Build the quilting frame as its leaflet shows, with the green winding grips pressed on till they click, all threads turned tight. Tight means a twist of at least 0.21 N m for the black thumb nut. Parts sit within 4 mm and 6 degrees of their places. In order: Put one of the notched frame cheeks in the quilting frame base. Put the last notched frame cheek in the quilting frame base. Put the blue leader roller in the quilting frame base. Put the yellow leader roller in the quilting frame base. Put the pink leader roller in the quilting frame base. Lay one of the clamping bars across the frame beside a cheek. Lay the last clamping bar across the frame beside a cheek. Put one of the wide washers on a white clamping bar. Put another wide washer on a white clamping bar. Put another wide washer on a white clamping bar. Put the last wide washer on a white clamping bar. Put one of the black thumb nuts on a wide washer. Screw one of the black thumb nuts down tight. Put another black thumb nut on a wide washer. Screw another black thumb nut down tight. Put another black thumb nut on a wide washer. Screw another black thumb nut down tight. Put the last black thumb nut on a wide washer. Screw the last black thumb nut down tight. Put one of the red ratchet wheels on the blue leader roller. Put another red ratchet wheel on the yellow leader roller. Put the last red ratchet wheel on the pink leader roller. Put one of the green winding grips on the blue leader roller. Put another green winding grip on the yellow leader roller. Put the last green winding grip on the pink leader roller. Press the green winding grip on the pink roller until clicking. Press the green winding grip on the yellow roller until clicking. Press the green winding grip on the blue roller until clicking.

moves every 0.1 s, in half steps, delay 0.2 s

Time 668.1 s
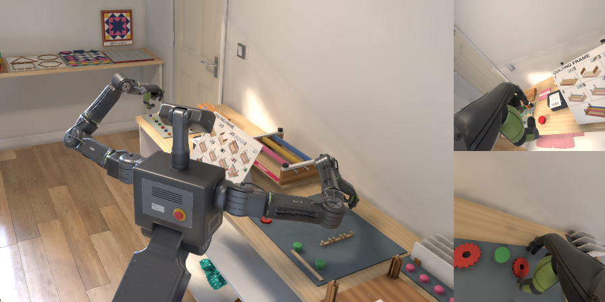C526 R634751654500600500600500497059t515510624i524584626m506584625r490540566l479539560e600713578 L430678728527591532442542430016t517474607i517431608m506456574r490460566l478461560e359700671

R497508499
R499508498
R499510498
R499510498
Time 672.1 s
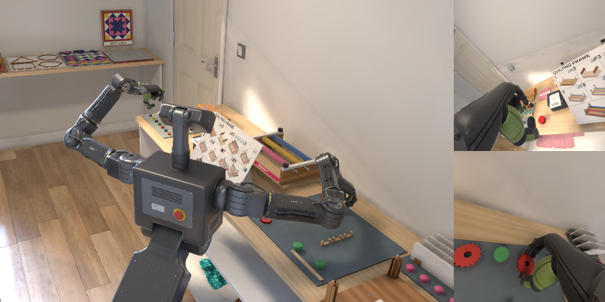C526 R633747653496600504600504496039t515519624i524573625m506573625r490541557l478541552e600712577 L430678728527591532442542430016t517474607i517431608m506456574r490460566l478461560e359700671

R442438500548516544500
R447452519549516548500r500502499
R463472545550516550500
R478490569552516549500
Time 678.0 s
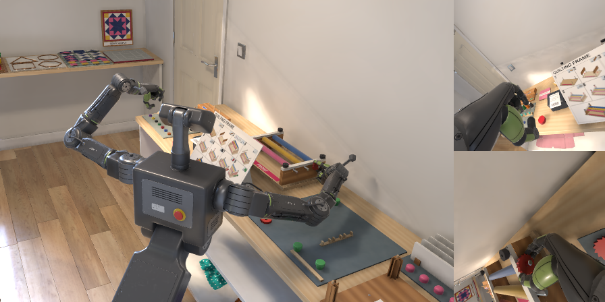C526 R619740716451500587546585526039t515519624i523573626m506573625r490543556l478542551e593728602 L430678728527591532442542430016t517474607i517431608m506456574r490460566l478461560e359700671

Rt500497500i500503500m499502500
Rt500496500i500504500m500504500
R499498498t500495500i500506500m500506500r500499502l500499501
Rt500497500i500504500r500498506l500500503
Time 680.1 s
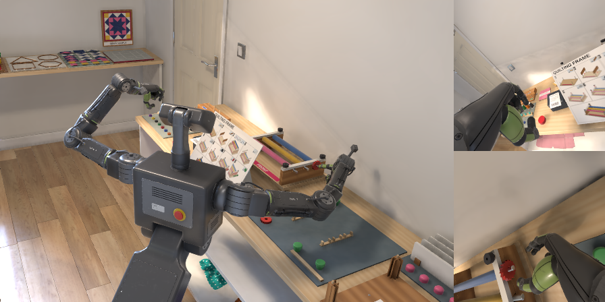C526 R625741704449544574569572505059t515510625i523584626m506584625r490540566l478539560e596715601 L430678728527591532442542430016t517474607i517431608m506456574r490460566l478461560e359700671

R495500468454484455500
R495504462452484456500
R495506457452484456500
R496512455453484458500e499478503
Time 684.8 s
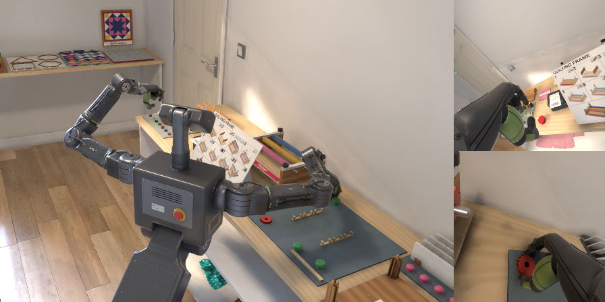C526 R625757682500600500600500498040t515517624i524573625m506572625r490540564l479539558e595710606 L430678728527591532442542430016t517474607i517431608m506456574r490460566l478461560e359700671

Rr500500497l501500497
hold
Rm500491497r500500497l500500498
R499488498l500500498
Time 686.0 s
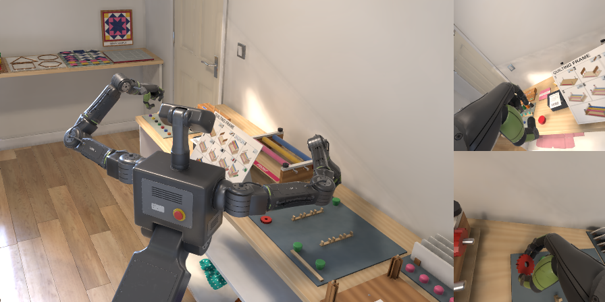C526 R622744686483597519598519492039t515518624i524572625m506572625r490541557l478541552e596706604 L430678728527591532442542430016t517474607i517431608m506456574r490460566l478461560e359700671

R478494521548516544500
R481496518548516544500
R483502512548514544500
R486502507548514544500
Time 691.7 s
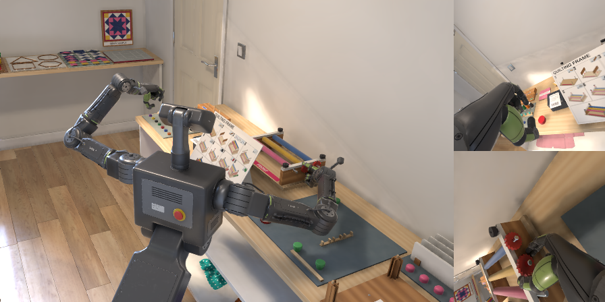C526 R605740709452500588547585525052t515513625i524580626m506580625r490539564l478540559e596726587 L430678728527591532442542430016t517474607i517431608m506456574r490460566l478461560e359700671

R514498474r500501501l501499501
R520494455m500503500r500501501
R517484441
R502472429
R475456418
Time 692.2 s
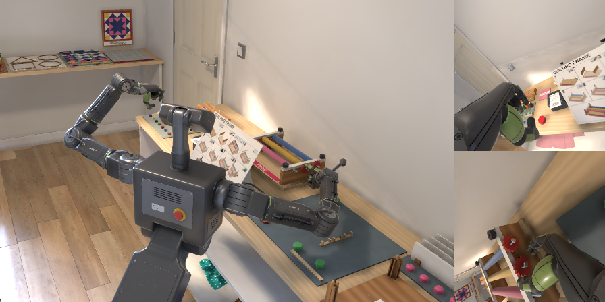C526 R608739702452500588547585525059t515510625i524584626m506584625r490540566l479539560e598725579 L430678728527591532442542430016t517474607i517431608m506456574r490460566l478461560e359700671

R452452415505492496500
R446458422517476483500
R450472433528460471500
R458484447531454468500
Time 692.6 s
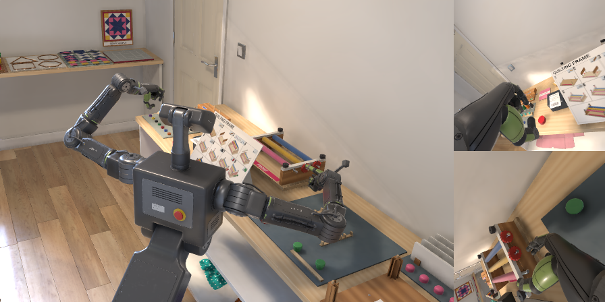C526 R602731685449499586548583530059t515510625i524584626m506584625r490540566l479539560e598715560 L430678728527591532442542430016t517474607i517431608m506456574r490460566l478461560e359700671

R465490457531454468500e492500471
R467492461533454467500e493518488
R465494462536452464500
R465496462538450463500e493548505
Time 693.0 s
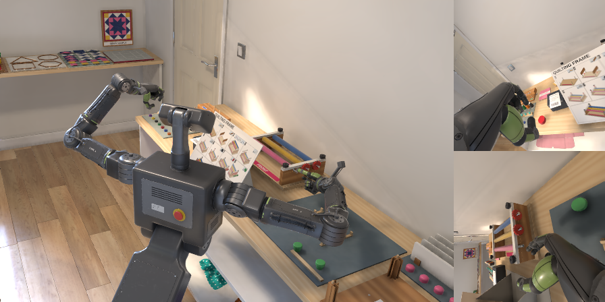C526 R592728673424498564550561562059t515510625i524584626m506584625r490540566l479539560e596714553 L430678728527591532442542430016t517474607i517431608m506456574r490460566l478461560e359700671

R466500464536450464500e489574517
R466504464535450462500e488572526
R466504464535450462500
R464504466535450462500
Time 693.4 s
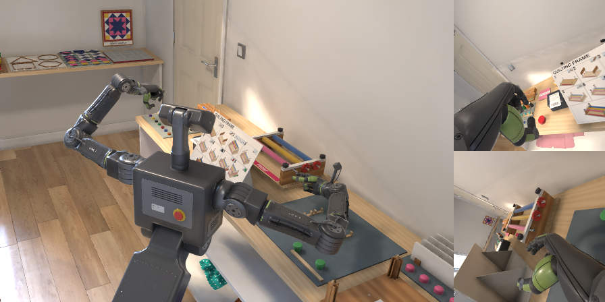C526 R584728664406509533535528590059t515510625i524584626m506584625r490540566l479539560e594726555 L430678728527591532442542430016t517474607i517431608m506456574r490460566l478461560e359700671

R462508467533452462500
R462508467534452464500
R464510466534450464500
R464512466533450462500
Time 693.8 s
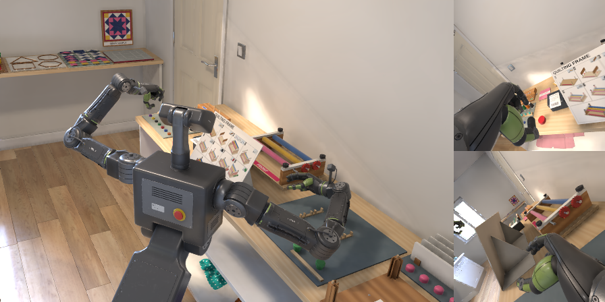C526 R576731655405532503503498600059t515510625i524584626m506584625r490540566l479539560e593733562 L430678728527591532442542430016t517474607i517431608m506456574r490460566l478461560e359700671

R462512467535450462500
R462514467536450464500
R464516466534452464500e505494515
R464518466534452464500e507488508
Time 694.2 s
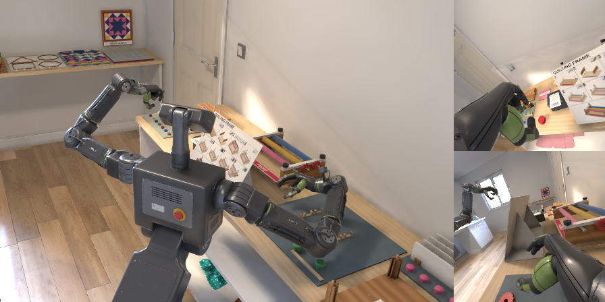C526 R568735647421559482463477590059t515510625i524584626m506584625r490540566l479539560e593736569 L430678728527591532442542430016t517474607i517431608m506456574r490460566l478461560e359700671

R464518466534452464500
R464520466534452464500
R464524466533452462500
R467526467533450462500
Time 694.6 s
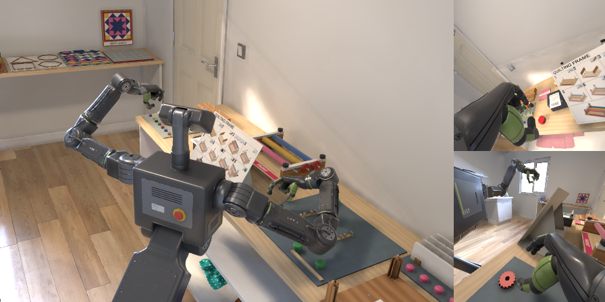C526 R562740640449582476427473563059t515510625i524584626m506584625r490540566l479539560e594735570 L430678728527591532442542430016t517474607i517431608m506456574r490460566l478461560e359700671

R469526468534452464500
R473528473533454467500e503490490
R479528478530458470500e508478487
R486520484523466477500e505484492
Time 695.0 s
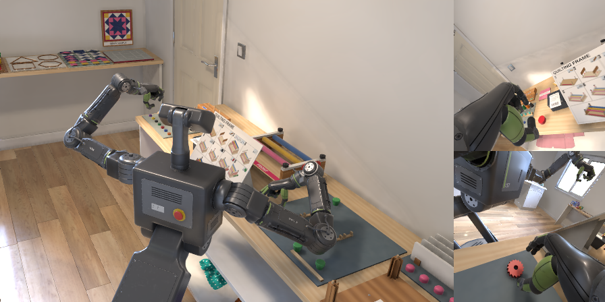C526 R556747633482597487405485526059t515510625i524584626m506584625r490540566l479539560e594735570 L430678728527591532442542430016t517474607i517431608m506456574r490460566l478461560e359700671

R492514490515478484500
R499506496507490491500
hold
hold
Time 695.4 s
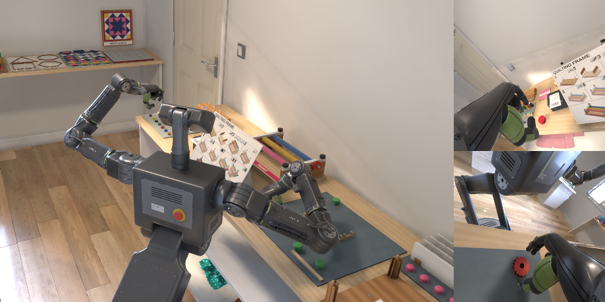C526 R554751631500600500400500503059t515510625i524584626m506584625r490540566l479539560e594733568 L430678728527591532442542430016t517474607i517431608m506456574r490460566l478461560e359700671

hold
hold
R500500500
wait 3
R500502500
R498506501
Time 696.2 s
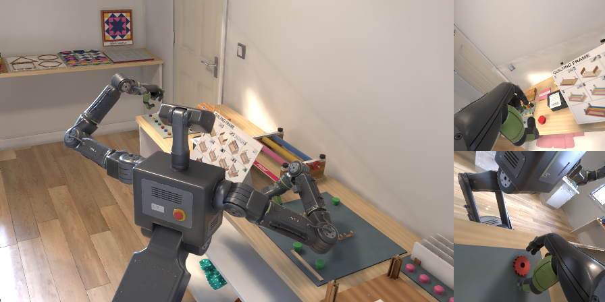C526 R554751631500600500400500503059t515510625i524584626m506584625r490540566l479539560e594733568 L430678728527591532442542430016t517474607i517431608m506456574r490460566l478461560e359700671

R498508501
R498508501500498500500
R498508501
R500508500
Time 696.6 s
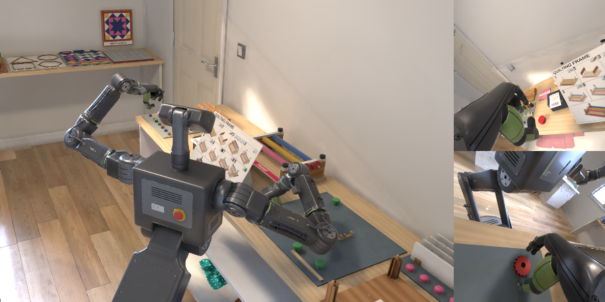C526 R553753631500600500400500502059t515510625i524584626m506584625r490540566l479539560e594733569 L430678728527591532442542430016t517474607i517431608m506456574r490460566l478461560e359700671

R500508500
R499508498
R499510498
R500508500
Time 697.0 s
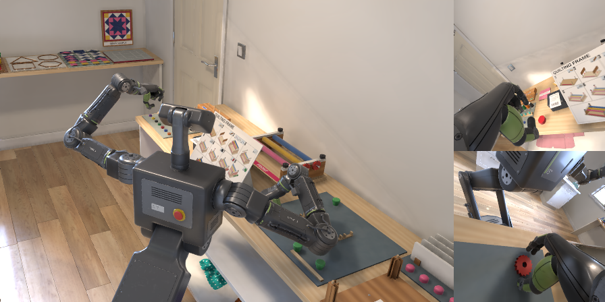C526 R553755631500600500400500502059t515510625i524584626m506584625r490540566l479539560e594734568 L430678728527591532442542430016t517474607i517431608m506456574r490460566l478461560e359700671

R502508499
R502508499
R500506500
R500506500
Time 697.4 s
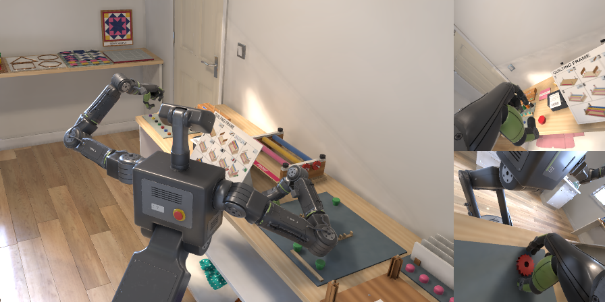C526 R553757631500600500400500502059t515510625i524584626m506584625r490540566l479539560e593735567 L430678728527591532442542430016t517474607i517431608m506456574r490460566l478461560e359700671

R500498500
hold
hold
hold
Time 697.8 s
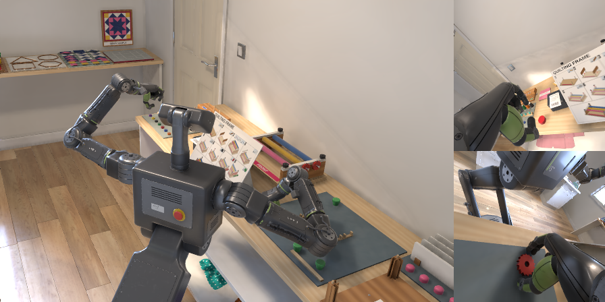C526 R553757631500600500400500502060t515509625i524584626m506584625r490540566l479539560e593735567 L430678728527591532442542430016t517474607i517431608m506456574r490460566l478461560e359700671

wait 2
Rt500505500i500496500m500495500
hold
Rt500505500i500495500m500495500
Rt500504500i500495500m500495500
Rt500504500i500495500m500495500
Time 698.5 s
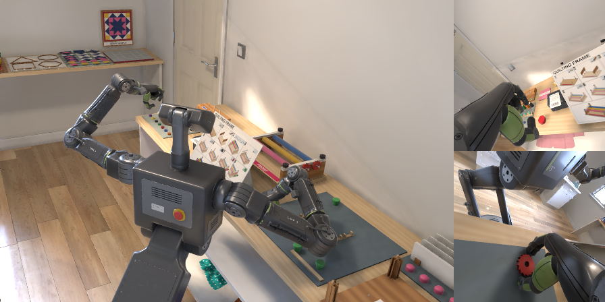C526 R553757631500600500400500502052t515513625i524581626m506580625r490540566l479539560e593735567 L430678728527591532442542430016t517474607i517431608m506456574r490460566l478461560e359700671

Rt500504500i500494500m500495500
Rt500504500i500494500m500495500
Rt500499500i500494500m500499500
Rt500506499i500497499m500498499
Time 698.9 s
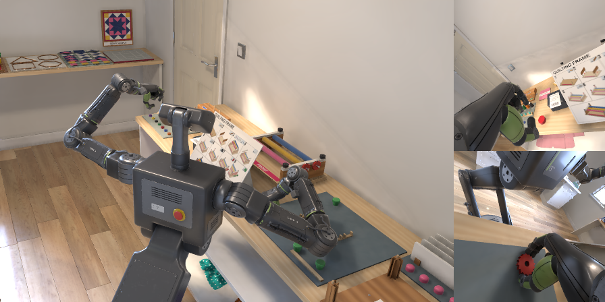C526 R553757631500600500400500502044t515517625i524575626m506575625r490540566l479539560e593735567 L430678728527591532442542430016t517474607i517431608m506456574r490460566l478461560e359700671

Rt501514497i499495498m500495498r500500498l500500498
Rt502523495i499492498m500491497r500500497
Rt502521496i499491498l501500497
Ri499489498m500490497r500500497
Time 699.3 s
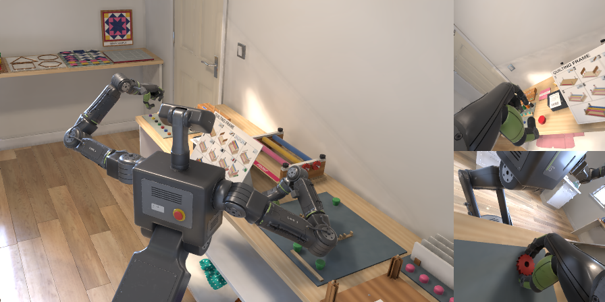C526 R553757631500600500400500502041t515518624i524574625m506573625r490540565l479539559e593735567 L430678728527591532442542430016t517474607i517431608m506456574r490460566l478461560e359700671

Rr500500497l501501497
hold
Rr500500497l500500498
Rl500500498
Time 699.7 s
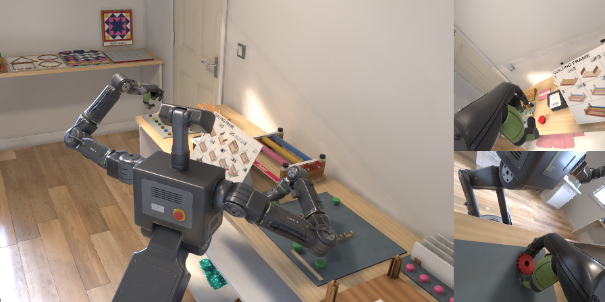C526 R553757631500600500400500502040t515519624i524573625m507573625r490540561l479540555e593735567 L430678728527591532442542430016t517474607i517431608m506456574r490460566l478461560e359700671

R500490500r500501497l500500498
R502468499
R503450501499504503500l500501498
R506448506491514510500r499501498
R515458518481526519500
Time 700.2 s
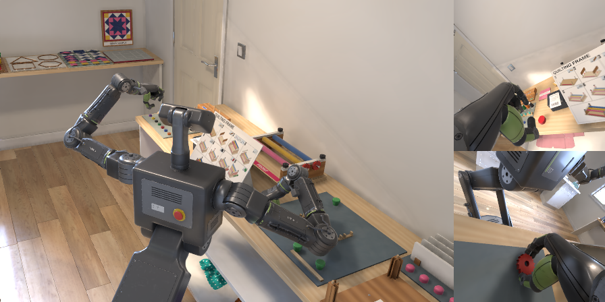C526 R553754631500600500400500502040t515519624i524573625m507573625r491541558l479540553e594734568 L430678728527591532442542430016t517474607i517431608m506456574r490460566l478461560e359700671

R527468533474536528500
R536474547468544535500r500502499l500501499
R543480555467550538500
R547484560464550536500
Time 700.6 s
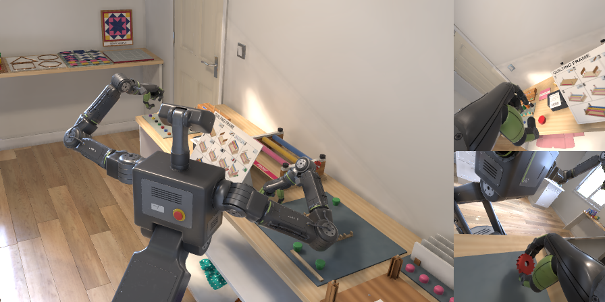C526 R556745635486598489403488520040t515519624i524573625m507573625r490542556l479541551e595733573 L430678728527591532442542430016t517474607i517431608m506456574r490460566l478461560e359700671

R549488559464550536500
R551490558466550536500
R550494556467550537500
R549494554465552538500
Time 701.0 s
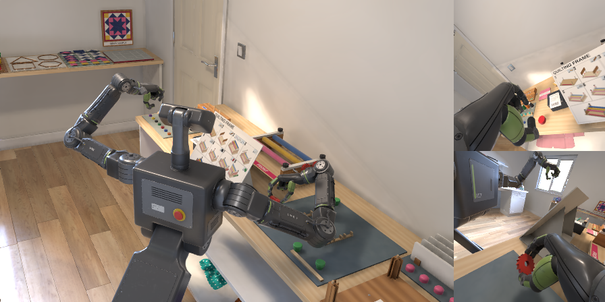C526 R566740649448582475427473563040t515519624i524573625m507573625r490543556l478542551e594735581 L430678728527591532442542430016t517474607i517431608m506456574r490460566l478461560e359700671

R549496553464552536500
R545498550464550536500
R544500546466550536500
R543500544464550536500
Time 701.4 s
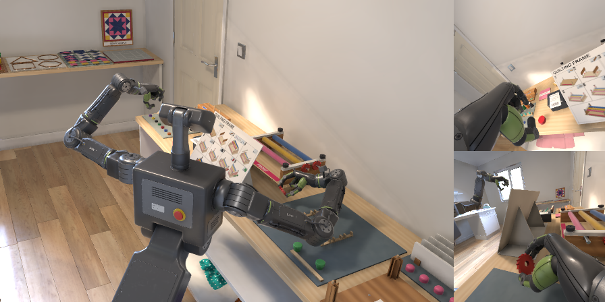C526 R576738661419556482465478591040t515519624i524573625m507573625r490543555l478542551e593736583 L430678728527591532442542430016t517474607i517431608m506456574r490460566l478461560e359700671

R540500541465550538500
R538502540465552538500e502498470
R536502536464552536500
R534504530464550536500
